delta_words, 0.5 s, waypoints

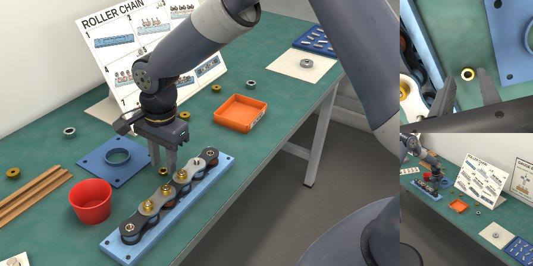R -80 562 628, 0 100 -1, -81 1 59, 34. Base. Camera 593, 0 61 80, 100 0 0

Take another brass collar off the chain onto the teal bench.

R right 38 up 56 near 55 tipaway 0
